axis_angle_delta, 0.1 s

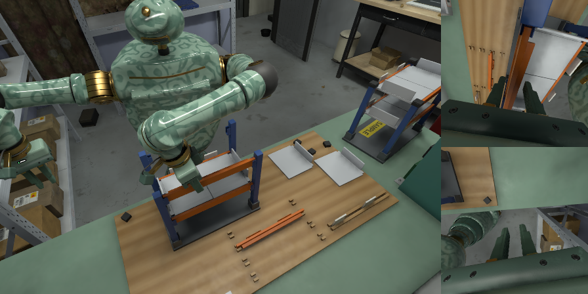R 392 -381 295, 0 0 -100, 41 -91 0, 21. L 492 30 291, -6 23 -97, -97 -25 0, 35. Base. Camera 883 43 813, -69 11 -71, 20 98 -5

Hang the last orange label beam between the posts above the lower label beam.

right position: 0.0 0.0 0.0
left position: 0.3 1.2 2.3; rotation: 0.75 -0.11 -0.65 0.1
base: 0.0 0.0 0.0
